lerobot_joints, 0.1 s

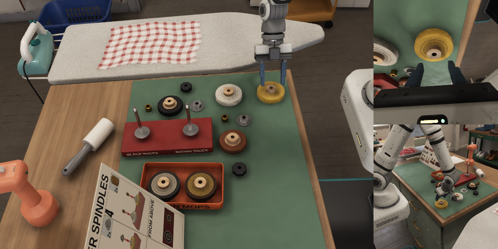R joints 37 29 130 34 45 23, 377 -129 72, 0 49 -87, -100 0 0, 52. Torso joints 600. Base. Camera 542 739 903, 10 -64 -76, -99 -3 -10
{"j1.pos": 37.0, "j2.pos": 29.5, "j3.pos": 129.8, "j4.pos": 34.2, "j5.pos": 44.8, "j6.pos": 23.3, "grip.pos": 47, "t1.pos": 599.6, "forward.pos": 0.0, "left.pos": 0.0, "turn_left.pos": 0.0}

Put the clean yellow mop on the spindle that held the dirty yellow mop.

{"j1.pos": 37.3, "j2.pos": 32.4, "j3.pos": 128.6, "j4.pos": 34.4, "j5.pos": 44.0, "j6.pos": 22.0, "grip.pos": 47, "t1.pos": 599.6, "forward.pos": 0.0, "left.pos": 0.0, "turn_left.pos": 0.0}
